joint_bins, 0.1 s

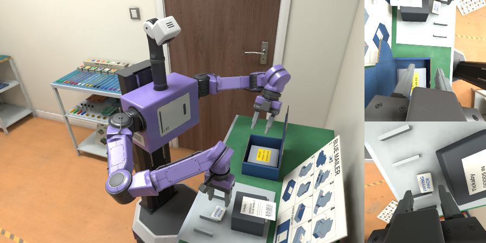R joints 76 40 113 99 -49 -133 1, 511 -158 868, 0 0 -100, 97 24 0, 54. L joints 90 46 118 99 -30 -120 24, 489 128 1016, 0 -42 -91, -97 -23 11, 44. Torso joints 622. Base. Camera 912 -677 1641, -62 57 -55, 71 70 -7

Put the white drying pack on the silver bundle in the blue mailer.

121 128 130 129 120 131 122 145 128 128 128 128 128 128 128 120 128 128 128 128
